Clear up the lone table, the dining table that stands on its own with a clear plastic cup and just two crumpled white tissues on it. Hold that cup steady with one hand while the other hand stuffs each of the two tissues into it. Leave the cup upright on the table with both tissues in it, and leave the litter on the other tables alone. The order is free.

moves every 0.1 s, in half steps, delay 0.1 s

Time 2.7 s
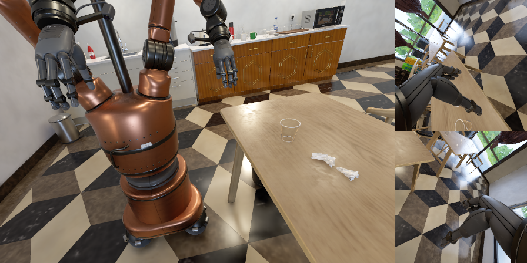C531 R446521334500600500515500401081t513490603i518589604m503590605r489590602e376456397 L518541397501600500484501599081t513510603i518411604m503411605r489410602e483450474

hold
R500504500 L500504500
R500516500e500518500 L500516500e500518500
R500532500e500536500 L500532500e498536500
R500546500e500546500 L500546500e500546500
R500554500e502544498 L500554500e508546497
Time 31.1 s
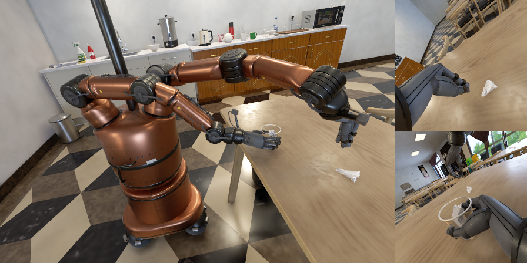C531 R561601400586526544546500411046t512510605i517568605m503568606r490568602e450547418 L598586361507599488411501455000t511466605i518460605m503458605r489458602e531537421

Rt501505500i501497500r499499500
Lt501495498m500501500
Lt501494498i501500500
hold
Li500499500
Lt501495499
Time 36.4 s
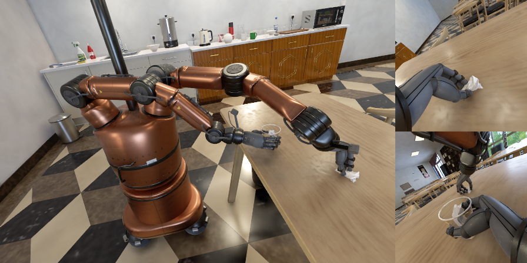C531 R561601400586526544546500411046t513510605i518568605m503568606r490568602e450547418 L602608357519594472416500445011t513474605i518451606m503451606r490434601e532550421

Lt500494500i500508499m500506500
Lt500493500i500509498m500506500
Lt500492499m500506499
L500502498t500491499m500507499
L498482498t500492498i499504499m501502499
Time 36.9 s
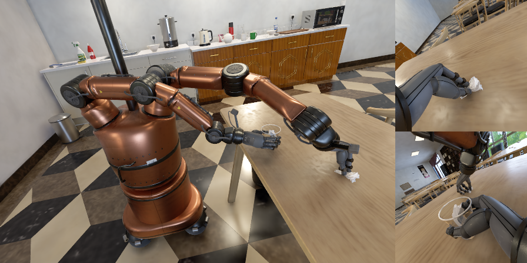C531 R561601400586526544546500411046t513510605i518568605m503568606r490568602e450547418 L602608357519594472416500445001t512471606i519457606m503457606r490434601e532549421

L498458500500500500500t501488496i498507497m501503498r500500501
L499434504507502503500m501503498
L495424505516502507500t501490497i499506498
Rt499505500i499497500r499499500 L489426508524504512500
L488436510527504514500r500501500
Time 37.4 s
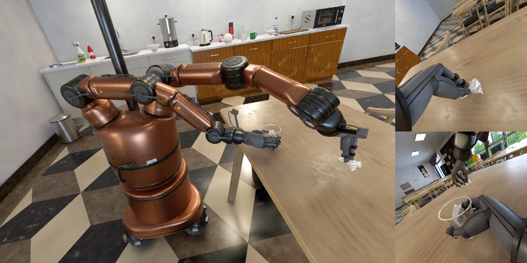C531 R561601400586526544546500411046t513510605i517568605m503568606r490568602e450547418 L600591358512598483415501447000t511471606i518459605m503458606r490434602e530541419

L492460510518502511500
L496484503
hold
hold
L478490524513500504500r500501500
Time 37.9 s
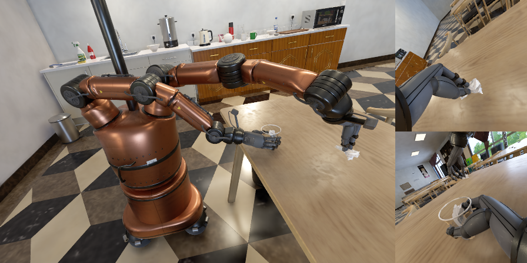C531 R561601400586526544546500411046t512510605i517568605m503568606r489568602e450547418 L599588359508599489415501448000t511470606i518459605m503458606r490434602e528540415

L456480548526500508500
L446474562530500511500e515456542
L440474563533500515500
Re503500508 L438474566535500514500t502489497r500501500
L438476566535500514500t502488497i499506498
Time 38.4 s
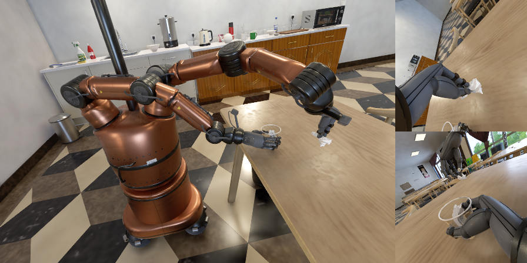C531 R561601399586526544546500411046t512510605i517568605m503568606r489568602e450547418 L584582374498599515414506449000t511470606i518459605m503458606r490435602e531530425

L439482568535498514500
L438490566535498514500t502487497r500501500
L437496568535500514500
L437502568535500514500e497470519
L440512563533498513500t502488496r500501500e494470511
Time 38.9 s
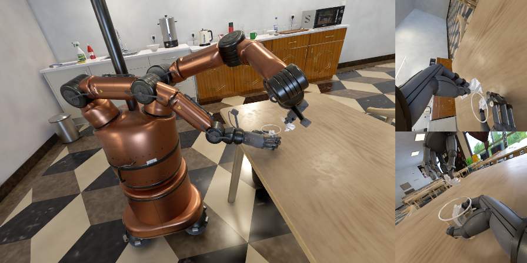C531 R561601400586526544546500411046t512510605i517568605m503568606r489568602e450547419 L567580393485588545413510452000t511469606i518458605m503458606r490436602e532523432

L449520556528498511500e495480505
L467536534i500507497
L484548511505500503500t502489497r500501500
L495544497t502491498i499506498
L500534490
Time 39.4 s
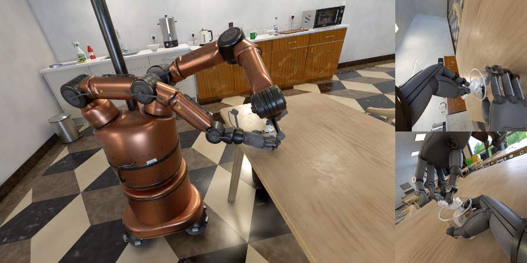C531 R561601400586526544546500411046t512510605i517568605m503568606r489568602e450547419 L559589400481581556413512453000t511469606i519458605m503457606r490438602e533524433

L501518492r500501500
hold
Lt502490497
hold
Lm500503499
L500496502t502499499i501496501m500494501r499497500
L500494502t502515500i501478502m500481501r499490500
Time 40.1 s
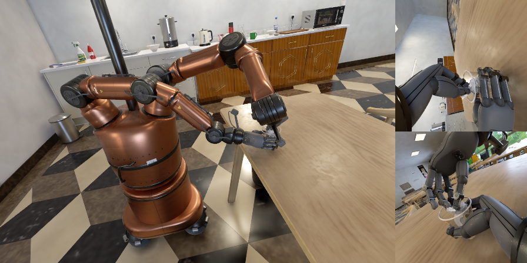C531 R561601400586526544546500411046t512510605i517569605m503568606r489568602e450547419 L559591399480581556413512452000t511470606i518458606m503457606r490438602e533526432

L500494502t502526499i500470501m500471500r500487500
L498494502t501527498i499470498m500473498r500488500
L498492502t501522497i499482497
Rt500506499i501497500 L498492500i500487497
Rt500506499i501496500m500497499 L500492500i500496499
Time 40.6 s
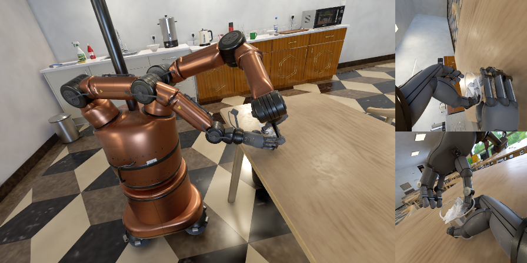C531 R561601400586526544546500411044t512511605i517568605m503568606r489568602e450547419 L559589400480581556413512452061t513499604i517425605m503425605r489424602e533525432

L500492500t500499501i500499500
L500490500t500496501
Rr501498500 L500488500
L500484500e495486497
L498480500
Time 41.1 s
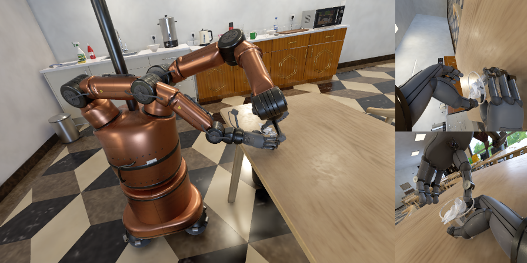C531 R561601400586526544546500411043t512511604i518567606m503567605r490567602e450547419 L559586400480581556413512452060t513497604i518424605m503424605r489424602e532523432

L498472500
L500470500500498500500
L501478494493490497500
L500486486485484495500
L498492488479478494500
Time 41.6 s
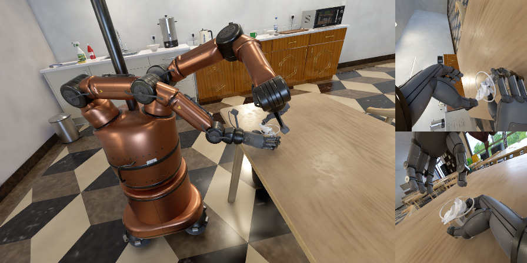C531 R561601400586526544546500411043t512511604i518566606m503566605r490567602e450547419 L559581398478585548417510445060t513497604i518424605m503424605r489424602e531520433

L499496492476474492500e500492510
L501496494476474492500e498488514
L499496494476474492500
L499496494476474492500
L499496494474474492500
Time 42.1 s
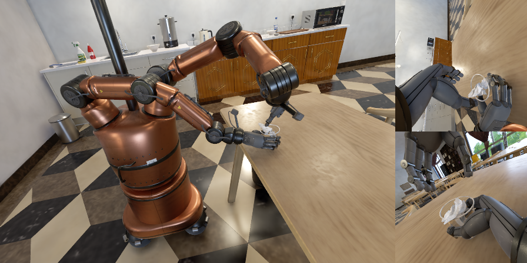C531 R561601400586526544546500411043t512511604i518566606m503566605r490567602e450547419 L559580395477594525432503426060t513497604i518424605m503424605r489424602e531517437

L499496494474476492500
Rt501506499m500499500 L497496494476476492500
L497496494476474492500
L497496494476474492500
L499498494476474492500
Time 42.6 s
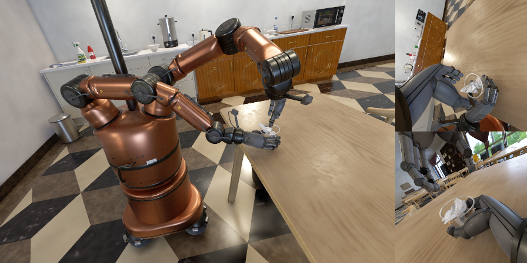C531 R561601400586526544546500411042t513512604i518566606m503567605r490567602e450547419 L559579393482598498451489413060t513497604i518424605m503424605r489424602e532515443

L497498494476474492500
L497498494476474492500
L497498494476476492500
L497498496485486495500
L500498498
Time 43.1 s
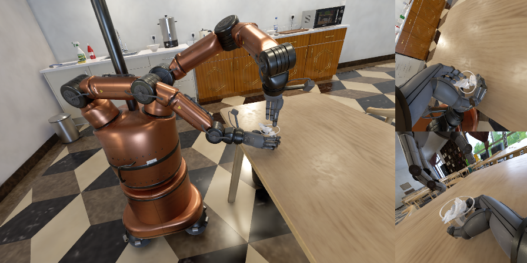C531 R561601400586526544546500411042t513512604i518566606m503567605r490567602e450547419 L559579390492597475469474409060t513497604i518424605m503424605r489424602e531513449

hold
hold
L499506504500486500500
L501512508500472500500
L502514510500466500500e503506491
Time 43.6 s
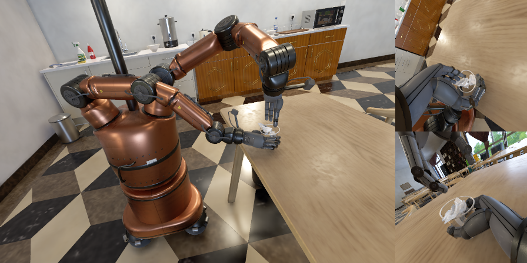C531 R561601400586526544546500411042t513512604i518566606m503567605r490567602e450547419 L559580391494597475478474406060t513497604i518424605m503424605r489424602e532514449

L501514508500464500500
L501512508500466500500
L501516508500466500500
L501522508500472500500
L501526508500480500500
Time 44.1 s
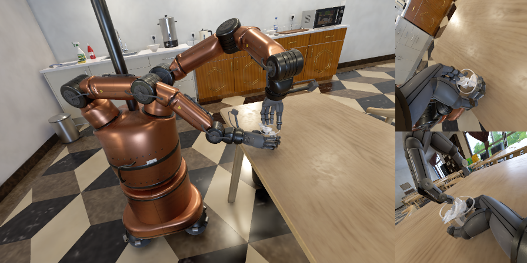C531 R561601400586526544546500411042t513512604i518566606m503567605r490567602e450547419 L560585393502597474508474404060t513497604i518424605m503424605r489424602e533517448

L503534504500490500500
L504542499
L506544497
Rt502506500i499498499 L508542497
Rr499498500 L507540495
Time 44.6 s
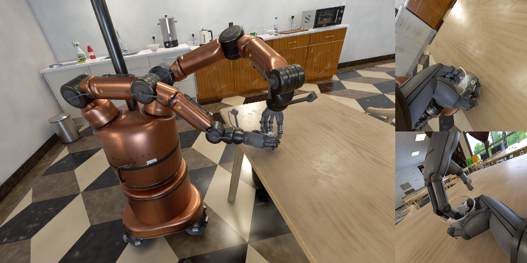C531 R561601400586526544546500411042t512511604i518565605m503566605r490568602e451547419 L561595393503597475512475404060t513497604i518424605m503425605r490425602e535523447

Rt503507500i499500500r499498500 L503534495m500499501
L502522498r500499499
L500510500r500499499
Rr500498500 L500492500i500501500
Rt503508500 L498474500m500499500r499498500e495478505
